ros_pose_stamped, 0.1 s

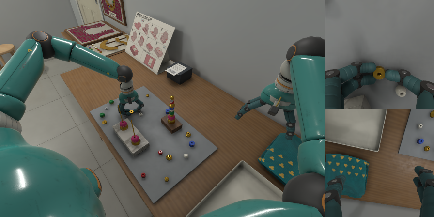R 595 -343 224, 0 1 -100, 0 100 1, 126, tips 0 -75 146, 12 74 147, -12 74 147. L 521 193 7, 0 0 -100, 81 -59 0, 14, tips 0 17 128, 12 -14 130, -12 -13 130. Base. Camera 135 -301 642, 56 43 -71, 59 -80 -2
right_pose: {position: {x: 0.5951, y: -0.3431, z: 0.2237}, orientation: {x: 0.000, y: -1.000, z: -0.007, w: 0.000}}
right_gripper: {position: 0.1261}
right_thumb: {thumb_x: 0.0000, thumb_y: -0.0749, thumb_z: 0.1456}
right_index: {index_x: 0.0115, index_y: 0.0736, index_z: 0.1467}
right_middle: {middle_x: -0.0115, middle_y: 0.0736, middle_z: 0.1467}
left_pose: {position: {x: 0.5212, y: 0.1932, z: 0.0072}, orientation: {x: -0.891, y: -0.454, z: 0.000, w: 0.002}}
left_gripper: {position: 0.0136}
left_thumb: {thumb_x: 0.0000, thumb_y: 0.0171, thumb_z: 0.1284}
left_index: {index_x: 0.0115, index_y: -0.0139, index_z: 0.1296}
left_middle: {middle_x: -0.0115, middle_y: -0.0134, middle_z: 0.1296}
base: {forward: 0.0000, left: 0.0000, turn_left: 0.000}

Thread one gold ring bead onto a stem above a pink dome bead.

right_pose: {position: {x: 0.5954, y: -0.3430, z: 0.2239}, orientation: {x: 0.000, y: -1.000, z: -0.007, w: 0.000}}
left_pose: {position: {x: 0.5210, y: 0.1934, z: 0.0052}, orientation: {x: -0.891, y: -0.454, z: 0.000, w: 0.003}}
left_gripper: {position: 0.0000}
left_thumb: {thumb_x: 0.0000, thumb_y: 0.0144, thumb_z: 0.1279}
left_index: {index_x: 0.0115, index_y: -0.0117, index_z: 0.1291}
left_middle: {middle_x: -0.0115, middle_y: -0.0112, middle_z: 0.1291}
